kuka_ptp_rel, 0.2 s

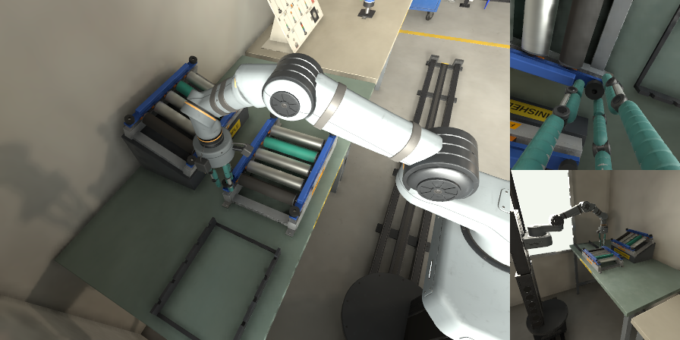R joints 7 -11 61 63 -19 66 -75, 694 21 96, -1 -1 -100, -89 47 0, 35. Torso joints 866. Base. Camera 331 377 799, 34 -49 -80, -88 -46 -10

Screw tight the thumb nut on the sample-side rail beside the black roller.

PTP_REL {A1 0.07, A2 -0.15, A3 -0.23, A4 0.56, A5 0.10, A6 -0.67, A7 0.36}
